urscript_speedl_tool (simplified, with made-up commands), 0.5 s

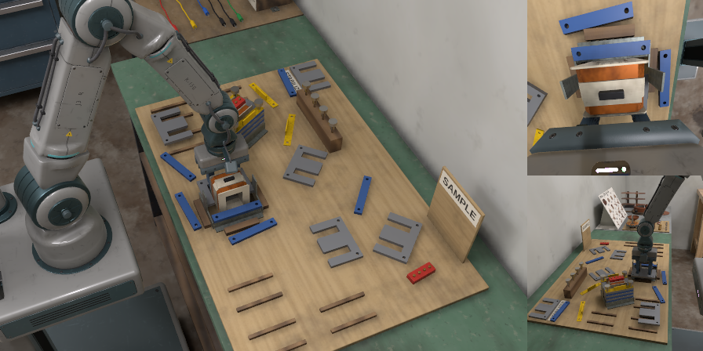R -96 1088 924, 0 100 0, -92 0 -38, 46. Base. Camera 1138, 0 76 66, 100 1 0

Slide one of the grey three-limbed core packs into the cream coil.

speedl(in_tool([-0.070, 0.001, -0.034, 0.00, 0.00, 0.00]), a=5)
rq_move(149)
set_base([0.000, 0.000, 0.000])
